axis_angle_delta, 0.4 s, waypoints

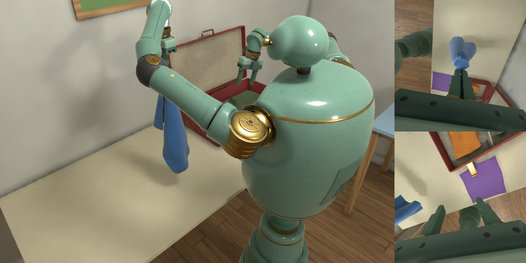R 466 -284 398, 7 21 -97, -27 -94 -23, 65. L 512 138 588, 0 1 -100, 100 -5 0, 3. Base. Camera -373 741 1037, 63 -53 -57, -67 -74 -4

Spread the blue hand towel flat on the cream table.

right position: 0.2 0.9 -0.8; rotation: 0.33 -0.05 0.94 9.5; gripper: 6.8
left position: -0.4 -0.2 0.2; rotation: 0.02 0.03 -1.00 15.2; gripper: 0.0
base: 0.0 0.0 0.0
